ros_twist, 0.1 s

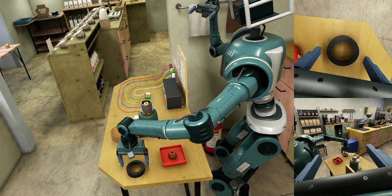R 306 -244 521, 19 98 -7, 96 -18 21, 110. L 479 471 45, 0 1 -100, 97 25 0, 104. Base. Camera 87 1086 798, 36 -78 -51, -93 -35 -12

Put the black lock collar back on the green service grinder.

right_twist: {linear: {x: 0.000, y: 0.000, z: 0.000}, angular: {x: 0.00, y: 0.00, z: 0.00}}
right_gripper: {position: 0.110}
left_twist: {linear: {x: -0.002, y: 0.000, z: -0.075}, angular: {x: 0.00, y: 0.00, z: 0.00}}
left_gripper: {position: 0.104}
cmd_vel: {linear: {x: 0.000, y: 0.000}, angular: {z: 0.00}}
